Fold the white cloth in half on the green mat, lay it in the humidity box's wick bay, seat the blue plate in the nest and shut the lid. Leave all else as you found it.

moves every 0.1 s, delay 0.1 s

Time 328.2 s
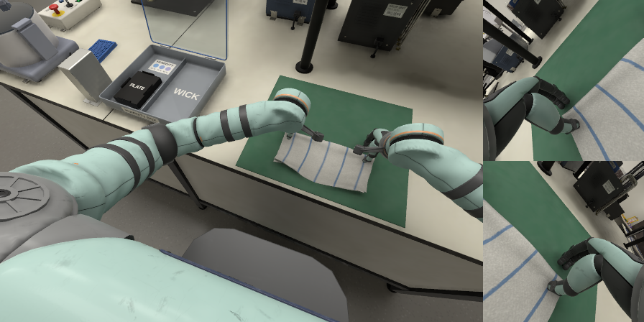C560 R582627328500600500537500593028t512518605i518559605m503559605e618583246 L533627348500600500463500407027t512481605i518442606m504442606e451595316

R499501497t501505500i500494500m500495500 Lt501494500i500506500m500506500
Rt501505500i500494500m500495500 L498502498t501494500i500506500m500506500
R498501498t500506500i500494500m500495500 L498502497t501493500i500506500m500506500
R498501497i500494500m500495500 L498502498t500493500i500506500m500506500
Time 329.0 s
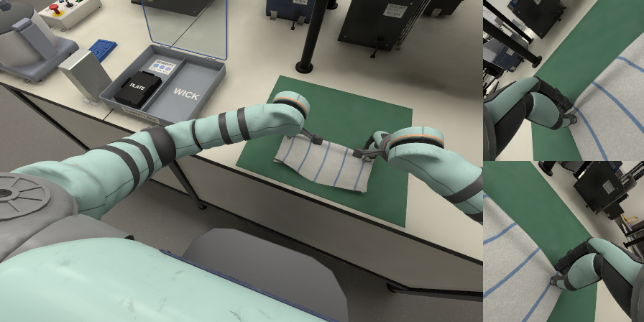C560 R582627326500600500537500593008t512526606i518546606m503547606e618583245 L532627346500600500463500407007t512474605i518454606m504455606e450596315

Rt501503499i500492498m500494500 Li499502499
Rm500493499 Lt501490497i499507497m500503498
Rt501506499i499497499m500498499 Lt502483495i498512495m500506497
Rt501514496i498493497m500496497 L498501497t502478492i498514494m500507496
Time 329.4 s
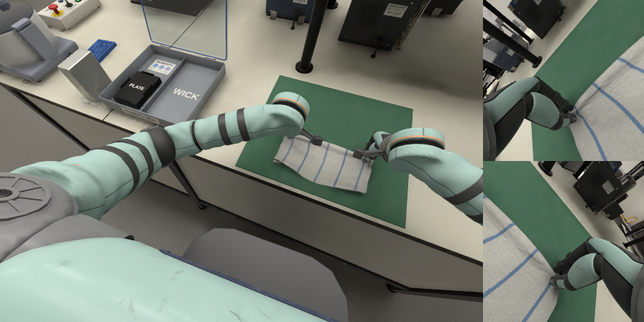C561 R581627326500600500537500593004t512525605i518541605m503544606e618583244 L532627346500600500463500407000t513470604i518458605m504457605e450596314

Rt502521493i498489495m501494496 L498501497
R499500498t503524491i498486493m501493496 Lm500506497
Lt502481493
Lm501505498
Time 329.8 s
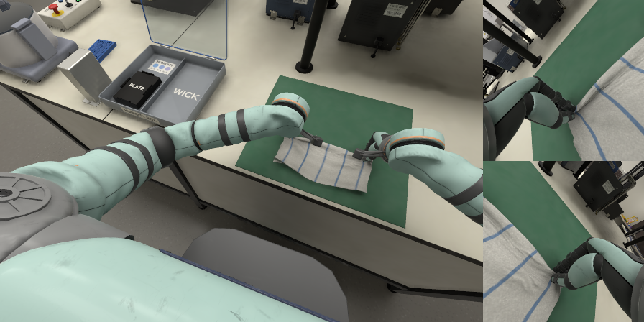C561 R581627326500600500537500593000t513530605i519542605m504541604e618583244 L532627345500600500463500407000t512468604i521462604m503460604e450596314

hold
Lm501506498
R499498499i497485493 L498500499
R500491503500498499500 L498493498499499500500
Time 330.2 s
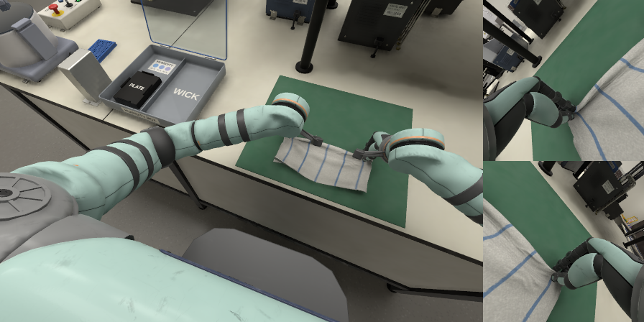C561 R581627326500600500537500593000t513530604i519542605m504541604e618583244 L532627345500600500463500407000t512467604i521462604m503460605e450596314

R502482508501495498500 L498483496498497500500t503481493
R503471514502492497500t502520492 L498472493498495499500m501506497
R504464519503489497500 L499465491497494499500t503481492i495510495
R504462524504487496500 L501463490496492499500m501507496
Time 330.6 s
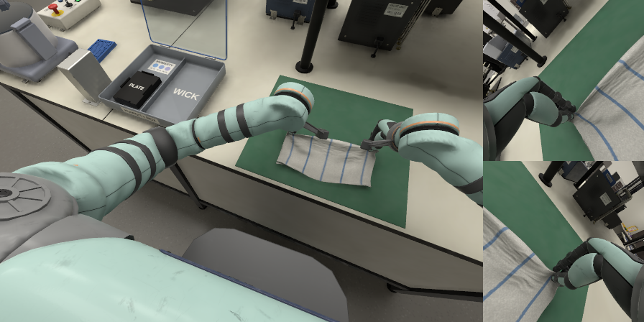C561 R583616332504600503526496597000t513530604i518542605m504541604e620577247 L532616343501600496469497405000t511466604i520462604m504459605e453596314

R504464527505486496500 L502464489495491498500e522497499
R503468528505485496500 L503469488495491498500i497512494e522496498
R501474528505485496500 L505475488495491498500e520493500
R498479527506485496500 L507480489495491498500e516488505
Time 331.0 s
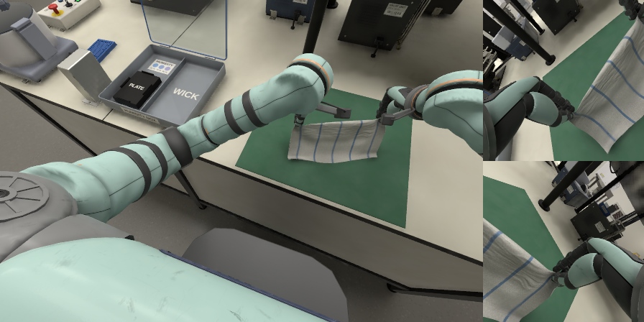C561 R585602345508599511503488599000t512531604i518542605m504541604e620569254 L534603337506599489483490402000t510466604i518460605m506459605e462595313

R497484526506485497500 L508485489496491498500e512485509
R496488526506485497500 L509489489496490498500e509481512
R494491525507485497500 L510492490495490498500e507478514
R493493524507486498500 L512494491495490497500e507478513
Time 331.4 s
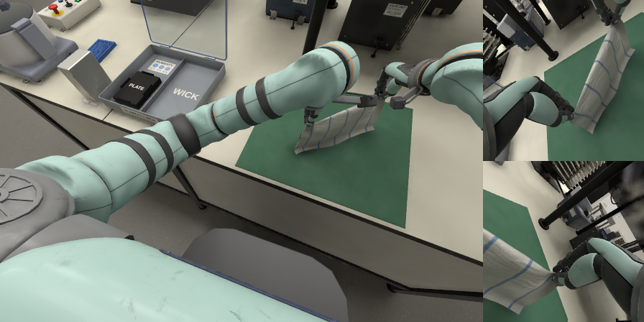C561 R583597357509597522480480596000t512531604i518541605m504541604e617568259 L539599333511598484497484401000t511466604i517460605m506460605e466586318

R492496522506487498500 L512496491496491497500e507480510
R493497517505489498500 L510497492496493497500e506485507
R495497511504492499500 L506497495497495498500e504490504
R497498505 L502497497e502496502
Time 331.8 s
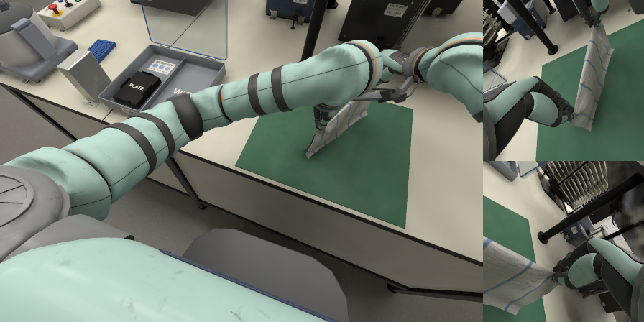C561 R581596365506595531464474589000t512531604i518541605m504541604e614568263 L544598330517597480507478403000t511466604i517460605m506460605e469579321

Le501500500
L499498499500500499500
L499498499
hold
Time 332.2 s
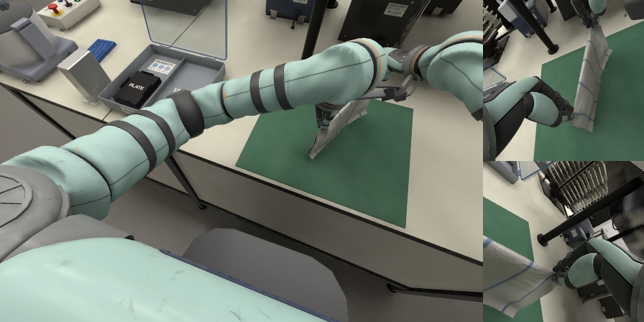C561 R581596366506595531463473589000t512531604i518541605m504541604e614568264 L544597330517596480507478403000t510466604i517460605m506460605e469579322

hold
hold
hold
hold
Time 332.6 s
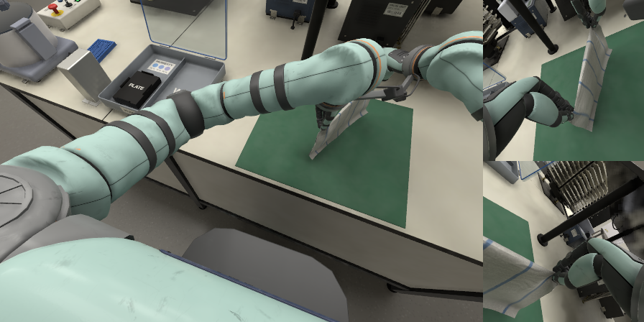C561 R581596366506595531463473589000t512531604i518541605m504541604e614568264 L544598330517596480507478403000t511466604i517459605m506460605e469579321

hold
hold
Li499514493
hold
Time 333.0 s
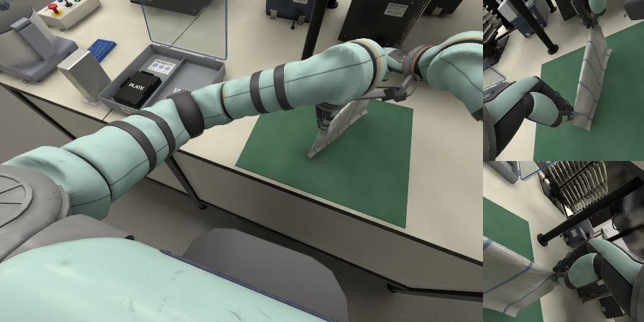C561 R581596366506595531463473589000t512531604i518541605m504541604e614568264 L544598330517596480507478403000t511467604i517459605m506460605e469579322

hold
hold
hold
hold
